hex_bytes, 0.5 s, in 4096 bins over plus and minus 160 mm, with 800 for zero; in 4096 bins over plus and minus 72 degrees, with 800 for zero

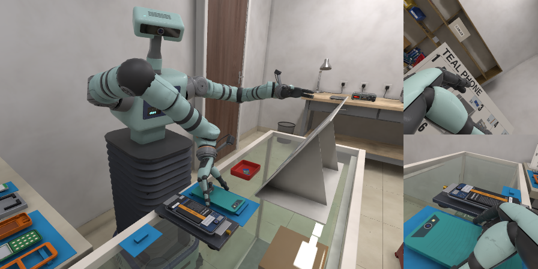R 53 378 531, 47 81 -35, -60 0 -80, 61, tips 13 -11 103, 12 89 104, 5 36 62. L 363 116 827, -35 -17 -92, -91 -16 38, 81, tips 13 10 103, 18 -89 104, 3 -89 105. Base. Camera 393, 1 34 94, 100 -2 0

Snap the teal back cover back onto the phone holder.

7FE8018048008008008427FA8C8812800760812800800800800800800800800800000800800800800800800800800800800800800
